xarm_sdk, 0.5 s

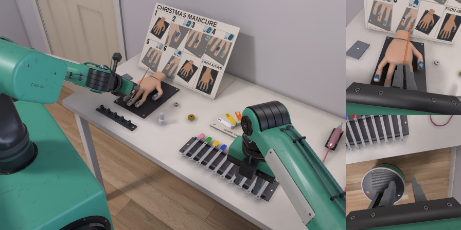R 469 -215 184, 1 0 -100, 28 -96 0, 36. L 532 402 85, 77 21 -60, 27 -96 0, 4. Base. Camera 63 -448 793, 45 59 -67, 79 -61 0
right.set_servo_cartesian([468.5, -214.7, 183.8, -180.0, -0.4, 16.2])
right.set_gripper_position(276)
left.set_servo_cartesian([531.9, 402.1, 85.4, -179.9, -53.0, 15.3])
left.set_gripper_position(31)
base.move(0.0, 0.0, 0.0)

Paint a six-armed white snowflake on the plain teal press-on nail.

right.set_servo_cartesian([468.6, -214.8, 183.7, -179.9, -0.4, 16.2])
left.set_servo_cartesian([534.4, 403.2, 82.5, -179.9, -53.0, 15.3])
left.set_gripper_position(30)
base.move(-0.1, 0.0, 0.0)
